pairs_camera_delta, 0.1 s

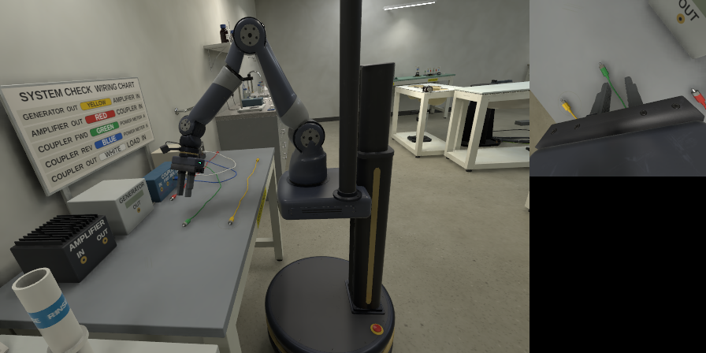R -273 55 874, -12 99 0, -86 -11 50, 28. Base. Camera 444, -10 -92 -38

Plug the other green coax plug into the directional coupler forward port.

position x=+13 y=+26 z=-35 rotation rx=-1.0 ry=-9.2 rz=-3.8 | base forward=+0 left=+0 turn_left=+0.0
